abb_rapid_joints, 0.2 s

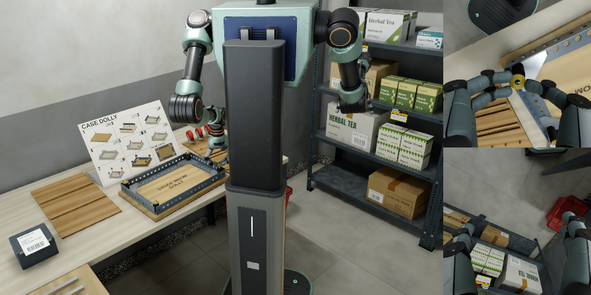R joints 20 10 89 10 -109 -90, 514 -301 221, 0 0 -100, 0 100 0, 126, tips 0 -75 146, 12 74 147, -12 74 147. L joints -53 -4 123 -3 -70 -58, 117 224 81, 0 0 -100, -56 83 0, 15, tips 0 18 130, 12 -14 131, -12 -14 131. Torso joints 917. Base. Camera -1195 -305 895, 83 32 -46, 34 -94 -6
T_ROB_R: MoveAbsJ [19.9,10.2,89.3,10.1,-109.2,-90.1], vmax, fine, tool0;
T_ROB_R: g_MoveTo 126.1;
T_ROB_R: Set_thumb [0.0,-74.9,145.6];
T_ROB_R: Set_index [11.5,73.7,146.7];
T_ROB_R: Set_middle [-11.5,73.7,146.7];
T_ROB_L: MoveAbsJ [-53.5,-4.1,123.3,-2.5,-69.6,-58.5], vmax, fine, tool0;
T_ROB_L: g_MoveTo 14.9;
T_ROB_L: Set_thumb [0.0,18.2,130.0];
T_ROB_L: Set_index [11.5,-13.9,130.7];
T_ROB_L: Set_middle [-11.5,-13.7,130.8];
Set_torso [917.4];
Set_base [0.0,0.0,0.0];

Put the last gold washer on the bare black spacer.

T_ROB_R: Set_index [11.5,73.6,146.8];
T_ROB_R: Set_middle [-11.5,73.6,146.8];
T_ROB_L: MoveAbsJ [-53.4,-4.1,122.9,-2.6,-69.3,-58.5], vmax, fine, tool0;
T_ROB_L: g_MoveTo 0.2;
T_ROB_L: Set_thumb [0.0,14.8,128.2];
T_ROB_L: Set_index [11.5,-11.0,129.4];
T_ROB_L: Set_middle [-11.5,-11.3,129.4];
Set_base [0.0,-0.1,0.0];
